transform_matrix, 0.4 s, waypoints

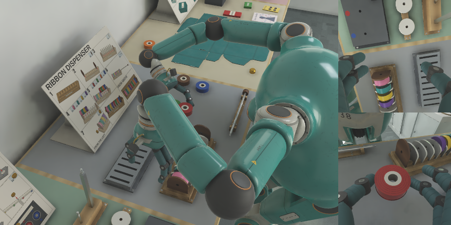R 415 12 866, -78 42 -46, 39 91 17, 62, tips 0 -39 146, 12 51 147, -12 30 147. L 383 401 984, 4 17 -98, 98 -21 0, 88, tips 0 52 146, 12 -54 146, -12 -51 146. Base. Camera 101 935 1750, 27 -68 -68, -93 -37 -1
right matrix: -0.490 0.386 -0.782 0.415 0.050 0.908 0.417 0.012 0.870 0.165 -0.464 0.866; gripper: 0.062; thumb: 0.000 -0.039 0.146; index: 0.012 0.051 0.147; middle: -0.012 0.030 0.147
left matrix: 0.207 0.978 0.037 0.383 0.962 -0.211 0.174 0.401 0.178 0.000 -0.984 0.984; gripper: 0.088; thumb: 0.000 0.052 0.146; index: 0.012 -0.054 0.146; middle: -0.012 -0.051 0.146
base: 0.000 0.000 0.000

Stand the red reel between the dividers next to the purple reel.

right matrix: -0.652 0.095 -0.752 0.380 -0.053 0.984 0.170 0.033 0.756 0.151 -0.636 0.930; gripper: 0.047; thumb: 0.000 -0.029 0.145; index: 0.012 0.052 0.147; middle: -0.012 0.015 0.143
left matrix: 0.207 0.978 0.037 0.383 0.962 -0.211 0.175 0.401 0.179 0.000 -0.984 0.984; gripper: 0.087; index: 0.012 -0.055 0.147
